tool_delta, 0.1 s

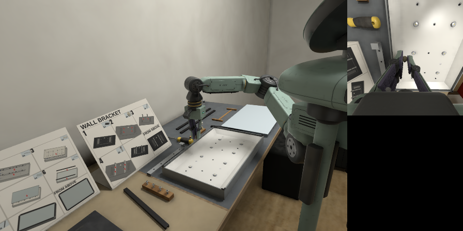R 70 431 895, 0 100 1, 80 1 -60, 10. Base. Camera 548, -3 34 94, 100 9 0

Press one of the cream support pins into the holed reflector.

R450538504499499500490
